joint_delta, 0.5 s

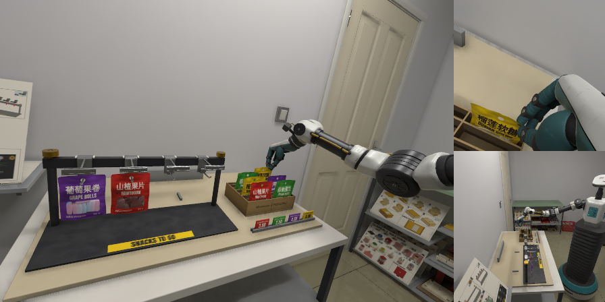R joints 40 51 58 40 -65 22, 526 -669 982, 18 19 -97, 74 -68 0, 0, tips 15 39 124, 23 51 125, 6 51 125, -10 41 58, -21 40 52. Torso joints 370. Base. Camera 444 200 1230, 30 -92 -24, -93 -34 14

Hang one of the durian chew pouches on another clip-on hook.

R533515525497447507500t502515494i498492497m499494496r500501499l500501499 B500500500
